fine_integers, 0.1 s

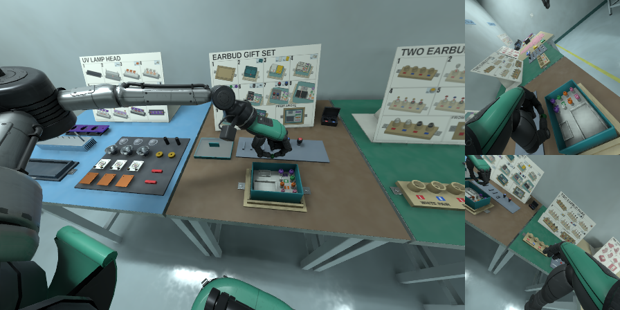R 302 -422 235, 0 0 -100, 98 21 0, 96, tips 15 -12 123, 21 106 124, 4 106 125, -13 107 122, -28 104 102. L 489 57 84, 3 -13 -99, -29 95 -14, 1, tips 17 -34 106, 18 -57 108, 6 -44 70, -10 -41 63, -21 -40 56. Base. Camera 171 32 422, 62 30 -72, 36 -93 -8
30201,-42194,23489,19705,24463,-2,9600,1505,-1210,12305,2109,10570,12422,398,10637,12530,-1252,10677,12160,-2815,10442,10219,48939,5749,8407,-4551,30861,-2127,91,1725,-3425,10635,1843,-5670,10822,639,-4362,7049,-961,-4085,6252,-2122,-3988,5642,0,0,0

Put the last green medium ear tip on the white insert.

30200,-42191,23490,19705,24465,-1,9600,1492,-1200,12307,2112,10562,12425,393,10631,12533,-1256,10666,12164,-2815,10434,10224,47700,4164,8477,-1844,31202,-2409,0,1808,-3606,10558,1861,-5512,10747,627,-4351,7116,-969,-4100,6244,-2054,-4004,5705,5,3,2
